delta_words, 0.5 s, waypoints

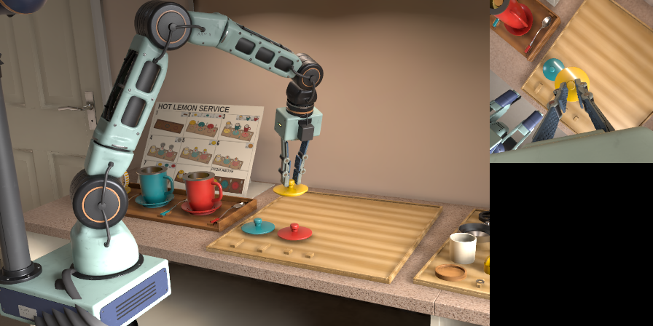R 88 448 1478, -12 95 28, 92 0 39, 20. Base. Camera 1411, -2 27 96, 100 6 0

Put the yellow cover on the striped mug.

R left 159 up 16 away 112 tipaway 0 close 3 B500500500
